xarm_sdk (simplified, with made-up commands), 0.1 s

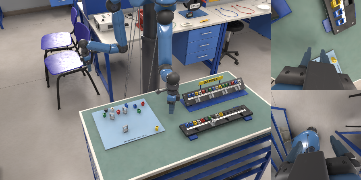R 271 -400 -7, 0 0 -100, -42 -91 0, 94. L 453 487 82, 12 9 -99, 94 31 15, 32. Base. Camera 1506 953 1148, -64 -45 -62, -56 83 -3
right.set_servo_cartesian([271.1, -399.7, -7.1, 179.8, 0.0, -25.1])
right.set_gripper_position(850)
left.set_servo_cartesian([453.0, 487.1, 81.5, 171.6, -2.8, 108.6])
left.set_gripper_position(288)
base.move(0.0, 0.0, 0.0)

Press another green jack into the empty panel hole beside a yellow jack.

right.set_servo_cartesian([271.0, -399.7, -7.1, 179.8, 0.0, -25.1])
left.set_servo_cartesian([485.9, 432.5, 82.2, 171.6, -2.9, 100.4])
base.move(-0.1, 0.1, 0.0)
